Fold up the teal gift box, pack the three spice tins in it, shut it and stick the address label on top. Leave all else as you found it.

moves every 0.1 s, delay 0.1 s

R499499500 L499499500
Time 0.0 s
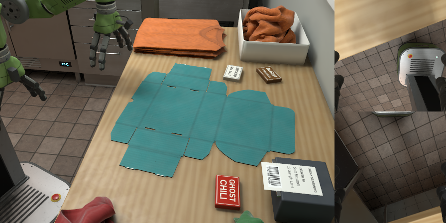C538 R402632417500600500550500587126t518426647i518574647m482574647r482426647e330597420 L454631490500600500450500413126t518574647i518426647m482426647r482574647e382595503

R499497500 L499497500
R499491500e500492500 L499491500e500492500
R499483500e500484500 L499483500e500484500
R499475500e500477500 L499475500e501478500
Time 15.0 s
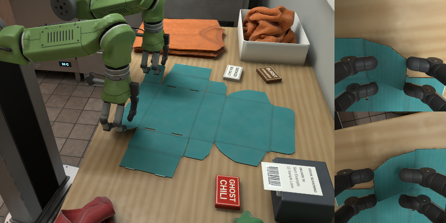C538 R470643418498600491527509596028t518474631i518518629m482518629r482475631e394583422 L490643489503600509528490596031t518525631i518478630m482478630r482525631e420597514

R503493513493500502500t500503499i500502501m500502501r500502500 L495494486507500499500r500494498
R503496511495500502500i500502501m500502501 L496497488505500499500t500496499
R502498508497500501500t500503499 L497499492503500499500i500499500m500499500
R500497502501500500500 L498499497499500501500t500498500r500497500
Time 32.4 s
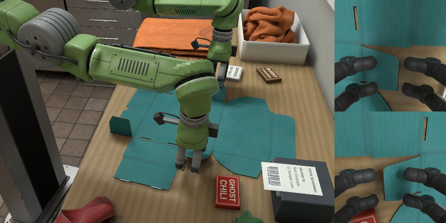C538 R516647390504598518526481595031t518477631i518523631m482523631r482477630e441574403 L538648468495598482527519595030t518523630i518477631m482477631r482523631e467582501

R503503516 L493503484
R503495517496500501500 L493494485504500498500
R502491513493500502500 L495490488507500497500
R502488512494500501500 L496489489
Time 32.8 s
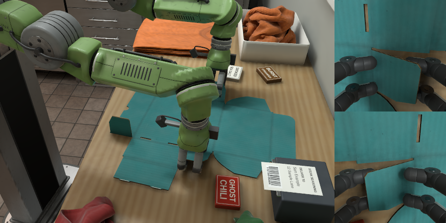C538 R518651395505598518526481595031t518477631i518523631m482523631r482477630e441575405 L537650463495598482527519594030t518523630i518477631m482477631r482523631e467583499

R503489514 L495489488
R503489514 L494490487
R503491515 L495490487e502498492
R503491515 L495491486e502497492
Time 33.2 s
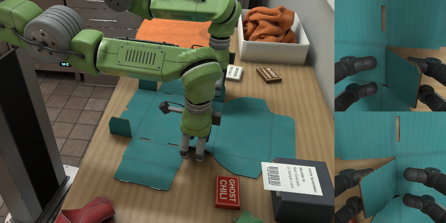C538 R519646400504599513526487596031t518477631i518523631m482523631r482476630e442574409 L535646458496599486527514595030t518523631i518477631m482477631r482523631e466582496

R502492515 L495492485500500500500e502496492
R503493515r500501500 L494493485e502495492
R503496516501500500500 L493496485e502496492
R504495518506500498500t500501499 L494495483495500502500e502498496
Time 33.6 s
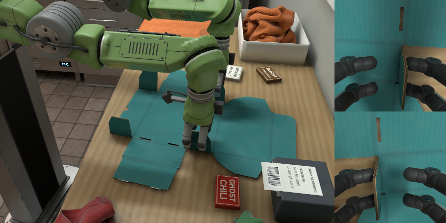C538 R521643405504599513527487595031t518476631i518523631m482523631r482476631e442573411 L534643452496599486527514595030t518523631i518477631m482477631r482524631e465581493

R504496519511500497500 L494496482489500503500
R503501516514500496500 L495500485486500504500
R503506512514500496500 L495506489485500504500
R501512508513500496500 L497511493486500504500
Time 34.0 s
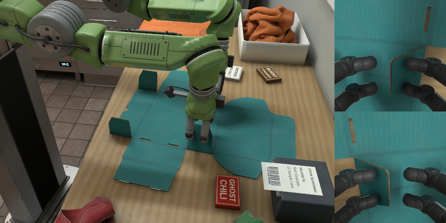C538 R523642413507597525526474593031t518477630i518523631m482523631r482477631e443573411 L532643444493597475526526593030t518523631i518477631m482477631r482524631e466581493

R500514505512500496500 L497514496488500503500
R500515505508500498500 L498515497493500502500
R500511503 L497512497
R498492498495500501500t500500501r500499501 L499492503504500499500
